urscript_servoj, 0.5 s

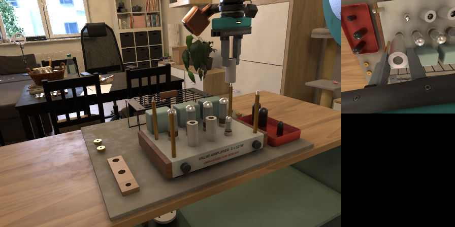R joints 46 5 81 0 94 -31, 510 -464 286, 0 -1 -100, 26 97 0, 30. Camera 146 177 399, 65 -67 -35, -73 -68 -6
servoj([0.8018, 0.0884, 1.4102, -0.0013, 1.6347, -0.5413])
rq_move(185)

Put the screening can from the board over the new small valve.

servoj([0.7803, 0.0012, 1.6383, 0.0023, 1.4981, -0.5818])
rq_move(197)
